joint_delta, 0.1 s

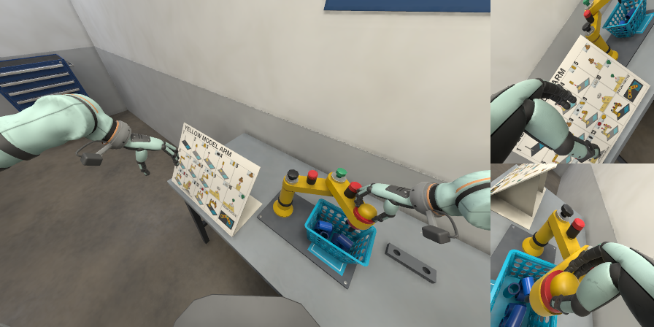R joints 35 118 -44 141 87 -31 39, 343 -309 248, 1 2 -100, 90 43 2, 32, tips 14 14 104, 19 59 105, 5 60 105. L joints 55 86 -38 117 123 -72 9, 431 247 307, 0 1 -100, -57 82 0, 64, tips 13 -1 104, 20 -78 106, 5 -78 106. Torso joints 300. Base. Head 2 40. Camera 112 2 633, 72 2 -70, 3 -100 0

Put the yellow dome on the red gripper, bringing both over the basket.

R500496500498499499499485t501528493i499491498m501490497 L500499500499500499499501t500500500i500500500m500499500 B500500500
